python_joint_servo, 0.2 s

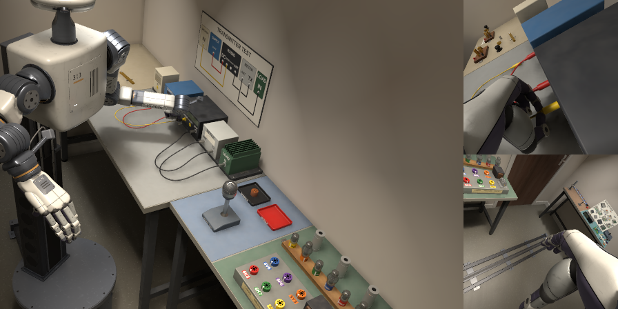R joints 3 66 36 117 72 -99 12, 422 -479 436, 0 0 -100, 100 0 0, 96, tips 15 -12 123, 21 106 124, 4 106 125, -13 107 122, -28 104 102. L joints -25 22 36 97 -11 -96 119, 160 640 39, 7 22 -97, 83 -55 -7, 0, tips 17 -37 105, 19 -53 107, 6 -44 68, -9 -40 60, -21 -39 54. Torso joints 836. Base. Camera 1001 -1083 1270, -24 78 -58, 90 41 17
right.servo_j([0.054, 1.143, 0.631, 2.046, 1.254, -1.725, 0.203])
right.gripper.move(0.096)
right.move_thumb(0.015, -0.012, 0.123)
right.move_index(0.021, 0.106, 0.124)
right.move_middle(0.004, 0.106, 0.125)
right.move_ring(-0.013, 0.107, 0.122)
right.move_little(-0.028, 0.104, 0.102)
left.servo_j([-0.437, 0.379, 0.625, 1.700, -0.184, -1.682, 2.081])
left.gripper.move(0.000)
left.move_thumb(0.017, -0.037, 0.105)
left.move_index(0.019, -0.053, 0.107)
left.move_middle(0.006, -0.044, 0.068)
left.move_ring(-0.009, -0.040, 0.060)
left.move_little(-0.021, -0.039, 0.054)
torso.move(0.836)
base.move(0.000, 0.000, 0.000)

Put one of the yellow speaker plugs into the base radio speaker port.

right.servo_j([0.055, 1.144, 0.629, 2.046, 1.254, -1.724, 0.204])
left.servo_j([-0.434, 0.382, 0.625, 1.697, -0.183, -1.682, 2.079])
left.move_thumb(0.022, -0.065, 0.084)
left.move_index(0.026, -0.027, 0.084)
left.move_middle(0.006, -0.044, 0.065)
left.move_ring(-0.010, -0.040, 0.059)
left.move_little(-0.021, -0.040, 0.053)
